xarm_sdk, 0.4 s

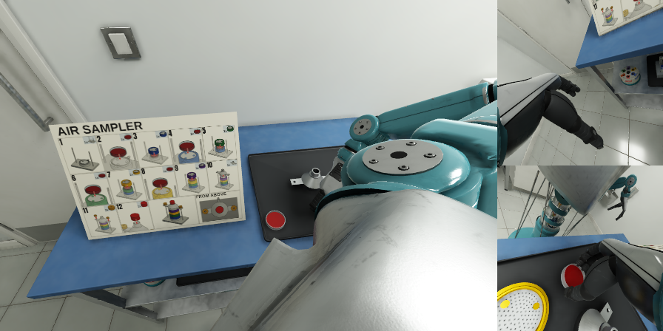R 129 -441 888, 0 0 -100, 24 97 0, 49, tips 15 12 124, 21 76 125, 4 75 125. L 364 196 892, -6 0 -100, -100 0 6, 96, tips 15 12 123, 21 -106 124, 4 -106 125. Base. Head -53 46. Camera 118 -64 1361, 42 -55 -72, -80 -61 0
right.set_servo_cartesian([128.7, -440.7, 887.6, -179.8, 0.1, 166.2])
right.set_gripper_position(430)
right.move_thumb(15.1, 12.2, 124.4)
right.move_index(21.5, 76.2, 125.4)
right.move_middle(3.9, 75.4, 125.4)
left.set_servo_cartesian([364.1, 195.9, 892.3, 176.6, 0.1, -90.0])
left.set_gripper_position(850)
left.move_thumb(15.1, 12.0, 123.1)
left.move_index(21.2, -105.7, 124.2)
left.move_middle(4.1, -106.2, 125.3)
base.move(0.0, 0.0, 0.0)
head.move(-52.7, 45.9)

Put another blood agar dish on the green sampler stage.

right.set_servo_cartesian([193.1, -448.8, 945.0, -180.0, -0.3, 157.8])
right.set_gripper_position(297)
right.move_thumb(15.9, 23.8, 123.4)
right.move_index(21.2, 68.3, 124.4)
right.move_middle(3.9, 71.9, 124.8)
left.set_servo_cartesian([364.0, 196.1, 892.3, 176.6, 0.1, -90.0])
base.move(0.1, 0.1, 0.0)
